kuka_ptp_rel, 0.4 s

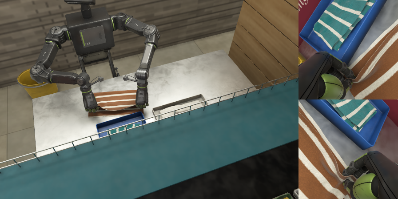R joints 79 33 -79 93 -118 81 -124, 542 -121 901, -23 -1 -97, 97 5 -23, 0, tips 16 50 121, 25 55 125, 4 54 125, -13 50 122, -28 52 109. L joints 103 26 -120 68 -75 48 -168, 620 156 901, -18 9 -98, -88 43 21, 0, tips 16 -52 120, 24 -56 126, 3 -49 123, -12 -48 122, -28 -50 110. Torso joints 384. Base. Camera 1592 -105 2164, -61 20 -77, 34 94 -2

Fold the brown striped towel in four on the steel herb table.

R: PTP_REL {A1 -0.43, A2 0.78, A3 -0.06, A4 0.69, A5 -0.63, A6 -0.85, A7 0.13}
L: PTP_REL {A1 0.44, A2 0.60, A3 -1.67, A4 1.36, A5 -0.19, A6 -4.40, A7 0.77}
